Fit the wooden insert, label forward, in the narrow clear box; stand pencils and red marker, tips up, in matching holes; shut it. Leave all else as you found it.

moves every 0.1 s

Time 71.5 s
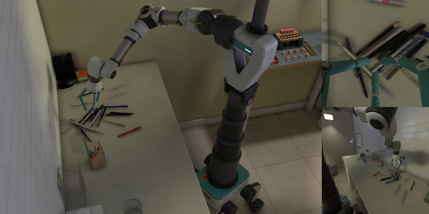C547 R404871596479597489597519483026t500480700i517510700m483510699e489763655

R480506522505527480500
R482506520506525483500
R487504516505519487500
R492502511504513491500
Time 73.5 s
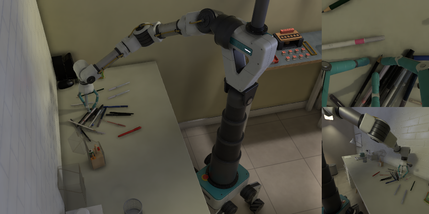C547 R400887613500600500588500453026t500480700i517510700m483510699e483778636

R495498504
R497494502
R499492501501499500500
R504493499501496500500
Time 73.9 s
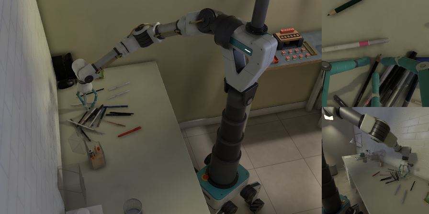C547 R398886614500600500588500453026t500480700i517510700m483510699e483777635

R507497497500495500500
R507502497500495501500
R505505499
R503505499
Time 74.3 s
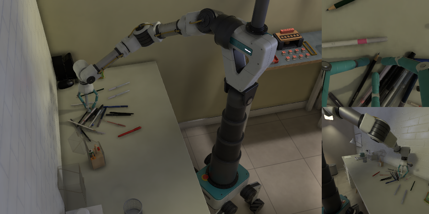C547 R400887613499600500591501458026t500480700i517510700m483510699e483777636

R502504500
hold
hold
hold
Rt500506500i496497500m504498500
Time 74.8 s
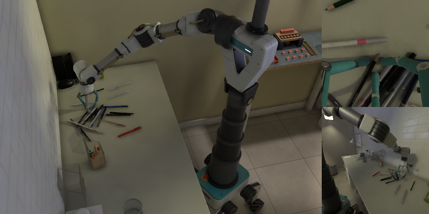C547 R400888613499600500591501458026t500480700i517510699m483510699e483778635

hold
Rt500506500m504498500
Rt500506500i496498500m504497500
Ri496498500
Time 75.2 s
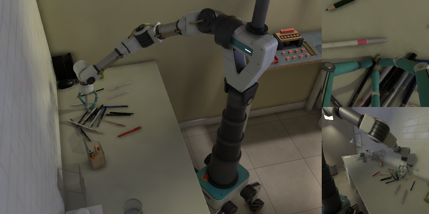C547 R399888614499600500591501458014t500488700i512507699m488507699e483778635

Rt500505500i496498500m504497500
Rt500501500i496498500m504497500
Ri496497500m504497500
Ri496497500m504497500
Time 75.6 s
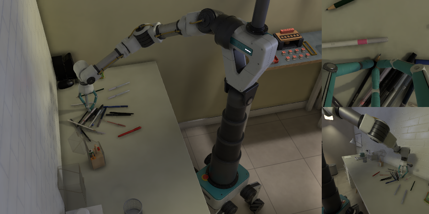C547 R400888613499600500591501458006t500489700i507505700m492505700e483778635

Ri496497500m504497500
Ri496497500m505497500
Ri496497500m505497500
R502501500t500506498i495496498m505496498
Rt500509496i491494495m508494495
Rt500509497
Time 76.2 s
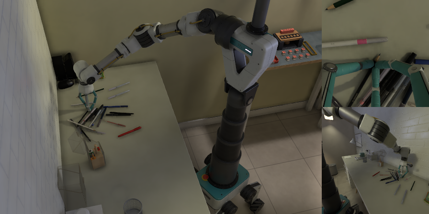C547 R400888613499600500591501458002t500490699i504504699m495504699e483778635

Rt500509497i491494496m509494496
hold
R502498500
R502495500
R502490500
R503483500
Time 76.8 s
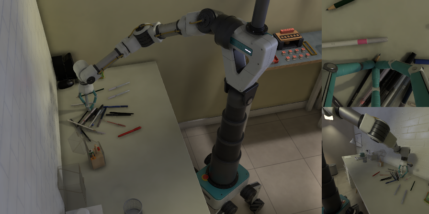C547 R400887613499600500591501458000t500492699i504504699m495504699e483778636

R503474500t500507498
R503468500
R502464500
R502467499
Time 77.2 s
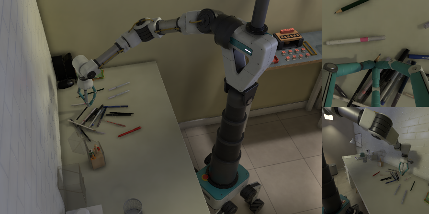C547 R400878613499600500591501458000t500492699i504504699m495504699e484773642

R501473500
R502483499
R502490500
hold
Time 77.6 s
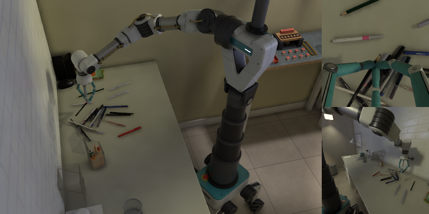C547 R400871613499600500591501458000t500492699i504504699m495504699e484769645

hold
hold
R502497498502497501500
R504495495505493504500
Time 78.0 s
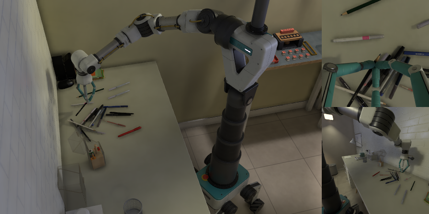C547 R400871613499600501591502460000t500492699i504504699m495504699e484769645

R506491490509487508500
R508488486513481511500
R509486482515477514500
R509484478516475515500
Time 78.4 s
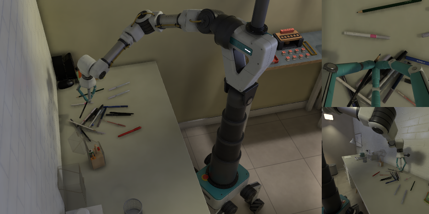C547 R401867609483597515597519483000t500492699i504504699m495504699e485767648

R509482475516473516500
R510481474516473516500
R509480472515472516500
R509479470515472516500
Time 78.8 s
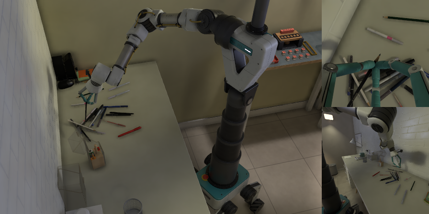C547 R402860601459588523591537519000t500492699i504504699m495504699e486766651

R509478468514472516500
R510477467514473516500
R511476465513473517500
R511476464513473518500
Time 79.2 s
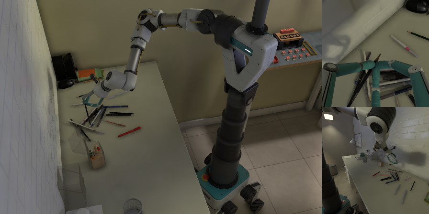C547 R403852589436574520571546554000t500492699i504504699m495504699e487767651

R512475462513472518500
R513475461512472518500
R515474460512472519500
R517474459511472520500
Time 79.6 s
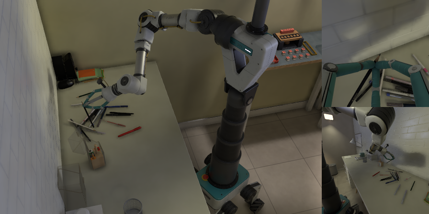C547 R405842575417556506538548579000t500492699i504504699m495504699e488768652

R520474459511472520500
R522474458510471520500
R524474458510471521500
R526475458510472521500
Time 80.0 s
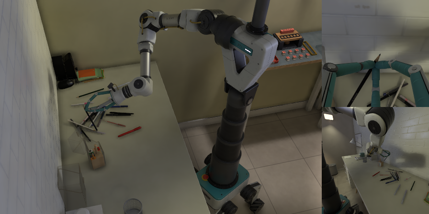C547 R412832559408536482498541591000t500492699i504504699m495504699e489769652

R528476458509472521500
R531477459509472522500
R533477461509472522500
R536478461508472522500
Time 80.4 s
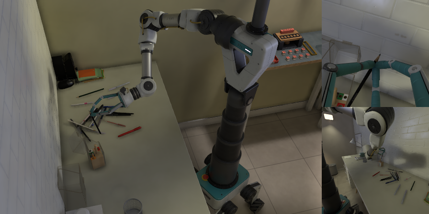C547 R422823543412516455459524588000t500492699i504504699m495504699e490769653

R536479463508473522500
R533482465507474521500
R520487468506479517500
R503492472504485512500
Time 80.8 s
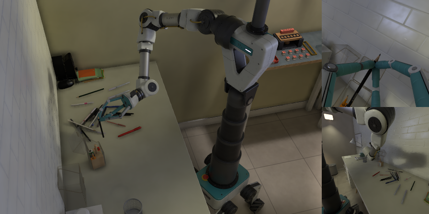C547 R432817529426502433433505574000t500492699i504504699m495504699e489768653

R485497475502491507500e491501488
R472501478
R469506481
R472511485
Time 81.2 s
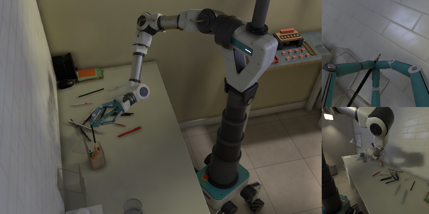C547 R423818521430500429429501570000t500492699i504504699m495504699e486770648

R482518491
R490522495
R498522498
R501517500
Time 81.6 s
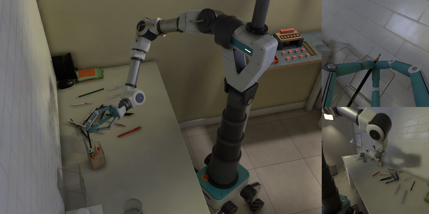C547 R419826520430500429429501570000t500492699i504504699m495504699e486774643

R502509500
hold
hold
hold
R502503500
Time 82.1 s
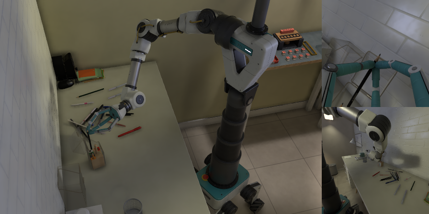C547 R419827520430500429429501570000t500492699i504504699m495504699e486776643

R502508500
R501516500
R501522500500500501500
R501523500
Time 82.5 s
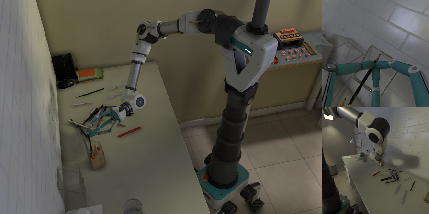C547 R419832520430500429429501570000t500492699i504504699m495504699e486778641

R501521500
R501514500
R502509500
hold
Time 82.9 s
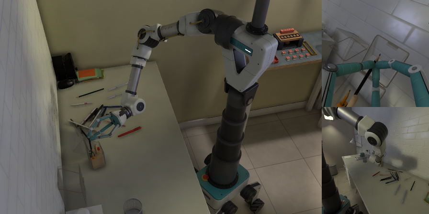C547 R419839520430499429429501570000t500492699i504504699m495504699e487782638

hold
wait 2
R501499500
R501500500
R501501499
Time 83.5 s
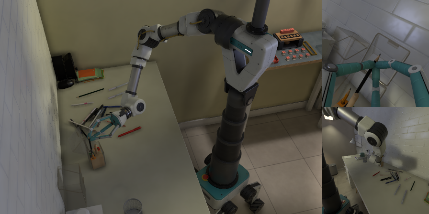C547 R419839520430500429429501570000t500492699i504504699m495504699e487782638

R501501498
R500501498
R500502499
R500502499
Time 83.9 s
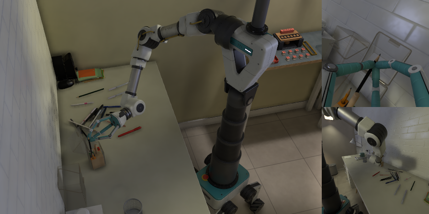C547 R419840519430499429429501570000t500492699i504504699m495504699e487783637

R501502499
R502502500
R502503500
R502504500
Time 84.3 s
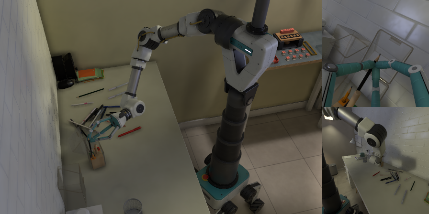C547 R418842519430499429429501570000t500492699i504504699m495504699e487784636

R502504500
R502505500
R501505500
R501506500
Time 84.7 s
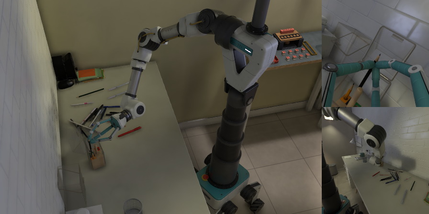C547 R419844519430499429429501570000t500492699i504504699m495504699e488785635

R501506500
R502506500
R502505500
R502505500
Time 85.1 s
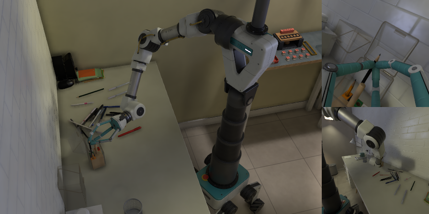C547 R419847519430499429429501570000t500492699i504504699m495504699e488786634

R501503500
R501502500
hold
hold
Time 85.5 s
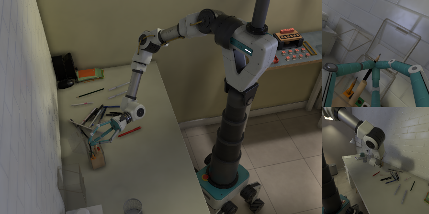C547 R419848519430499429429501570000t500492699i504504699m495504699e488787633

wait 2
Rt500504498i495496497m505496497
Rt500499500i502500499m498500499
Rt500495501i507503500m493503500
Rt500494501i507503501
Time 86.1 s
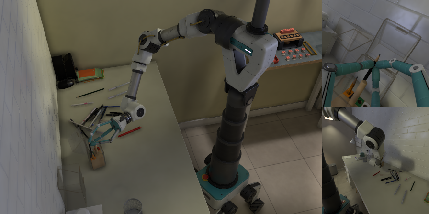C547 R418848519430500429429501570003t500491699i506504699m494504699e488787633

Rm495503501
Rt500498500
hold
hold
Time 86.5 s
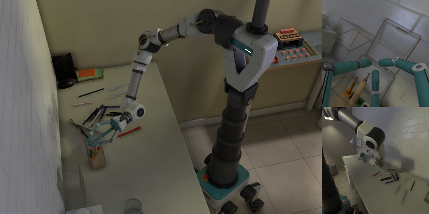C547 R419848519430500429429501570015t500486700i511507700m488507700e488787633

R502495500
R503491501
R506484504
R510478509
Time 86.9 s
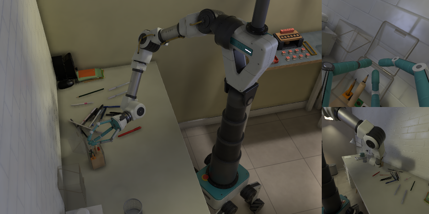C547 R419846520430500429429501570015t500486700i511507700m488507700e488786635

R517475515e499480522
R521475521
R521480520500500500500
R517485516
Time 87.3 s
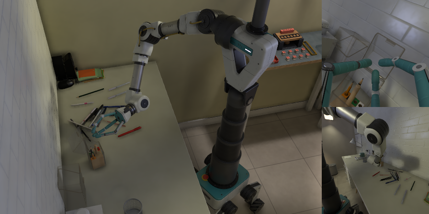C547 R425838526430500429429501570015t500486700i512507700m488507700e488779643

R511490509
hold
hold
hold
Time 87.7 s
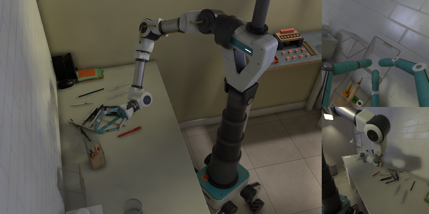C547 R427836528430500429429501570015t500486700i512507700m488507700e489777646

R502500508502500500500t500498500i502501500m498501500
R502503518504500499500t500497500i504502500m497502500
R502506535507500498500m497501500
R502509549510501496500
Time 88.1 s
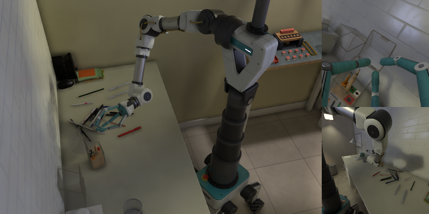C547 R428838536430505429429498570022t500483700i515509700m485509700e489773649

R502512561513502494500
R502513566514502493500
R502513567515503492500
R501513566515504491500
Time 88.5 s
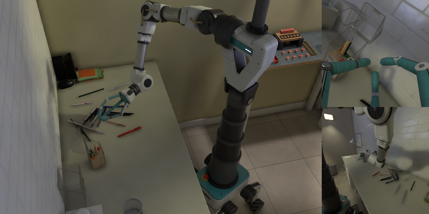C547 R428844559429523433430493571022t500483700i515509700m485508700e491759660

R501513565515505489500
R501512566515506488500
R501512567515507486500
R500513567516508485500
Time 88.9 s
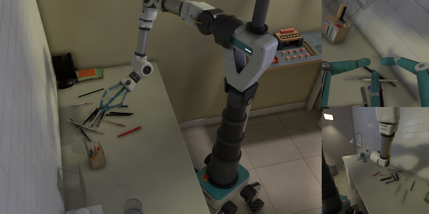C547 R428851583430545445434490575022t500483700i515509700m485508700e494744666

R498513567515509483500
R498513567515509482500
R497512566515510481500
R496512566514511479500
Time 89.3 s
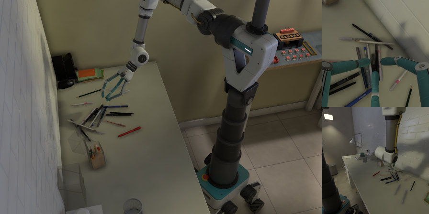C547 R427858607437568462441490580022t500483700i515509700m485508700e496730669

R495513565514512478500
R494513565513512477500
R494512561512511477500
R494511557510511478500e510509509
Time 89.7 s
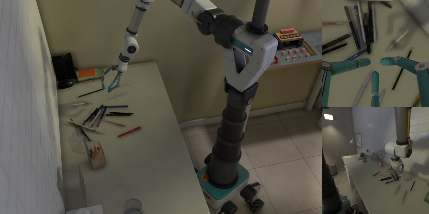C547 R426864631455587480450493586022t500483700i515509700m485508700e498723670

R494512557509512478500e505518506
R494514559509513475500
R492514562508514474500
R492515560507514474500
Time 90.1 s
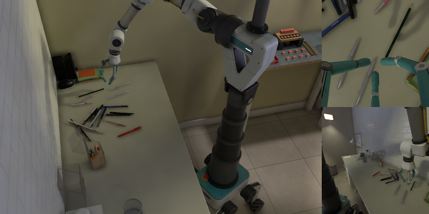C547 R425870654480598494462498593022t500483700i515509700m485508700e498729671

R493512552506512478500
R495508539504509483500
R499503523503506489500
R501500511
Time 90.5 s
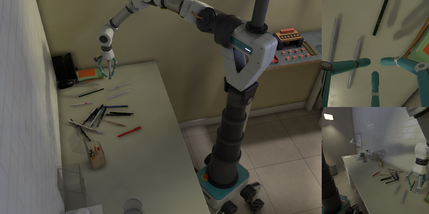C547 R424874667499600499472501596022t500483700i515509700m485508700e493739667

hold
hold
hold
hold
B502496506
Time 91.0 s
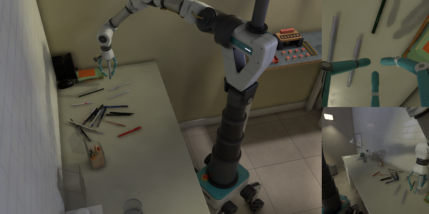C547 R424874668500600500472500596022t500483700i515509700m485508700e493740666

B508485520
B515472536
B519464546
B519463547
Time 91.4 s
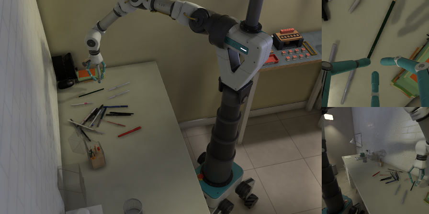C547 R405873655499600500463500593022t500483700i515509700m485508700e472741659

B516469540
B510482525
hold
hold
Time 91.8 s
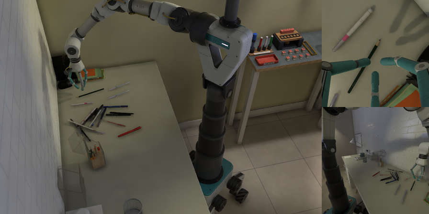C547 R385876645501600500456501590022t500483700i515509700m485508700e455739654

hold
hold
hold
hold
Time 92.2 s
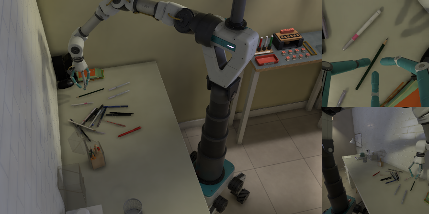C547 R389873642499600500456499590022t500483700i515509700m485508700e456739654

hold
hold
hold
hold
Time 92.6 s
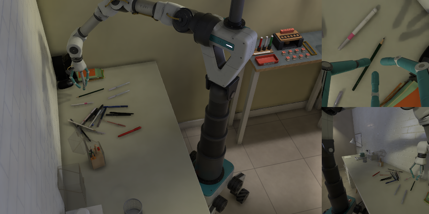C547 R388874644500600500456500590022t500483700i515509700m485508700e456740654

hold
R499503497
R495509496
R490518492
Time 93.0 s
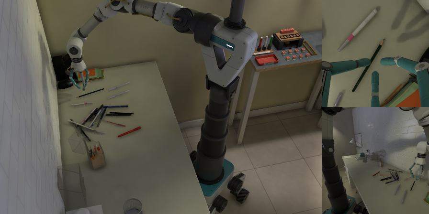C547 R387875643500600500456500590022t500483700i515509700m485508700e455742653

R487524491
R489525492
R493522494
R497517497
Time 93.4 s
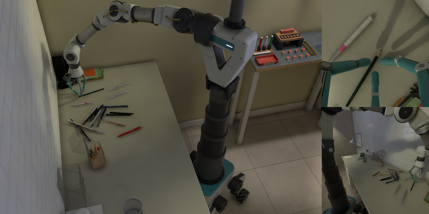C547 R383884641500600500456500590022t500483700i515509700m485508700e453752647

R500512498
R502508500
R502504500
hold
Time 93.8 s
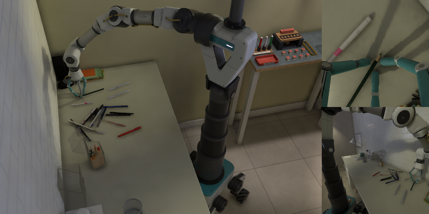C547 R382888641500600500456500590022t500483700i515509700m485508700e453756644

R503500499500499500500
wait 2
Rm500501500
hold
Rt500505500i496497500m504498500
